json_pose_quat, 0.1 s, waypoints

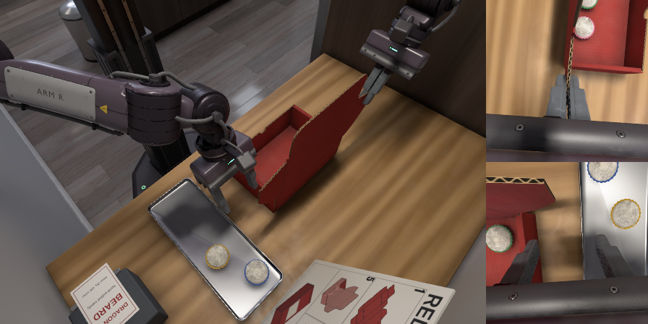R 525 -111 916, 31 0 -95, 0 -100 0, 66. L 578 217 983, -4 -45 -89, -100 0 5, 2. Base. Camera 743 -278 1448, -42 36 -84, 69 72 -4
{"right": {"position": [0.525, -0.111, 0.916], "rotation": [0.002, -0.987, -0.002, -0.159], "gripper": 0.066}, "left": {"position": [0.578, 0.217, 0.983], "rotation": [0.181, 0.693, -0.682, 0.149], "gripper": 0.002}, "base": [0.000, 0.000, 0.000]}

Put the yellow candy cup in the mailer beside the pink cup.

{"right": {"position": [0.529, -0.202, 0.901], "rotation": [0.001, -0.988, -0.004, -0.157]}, "left": {"position": [0.578, 0.216, 0.983], "rotation": [0.182, 0.694, -0.680, 0.148], "gripper": 0.000}, "base": [0.000, 0.000, -0.001]}
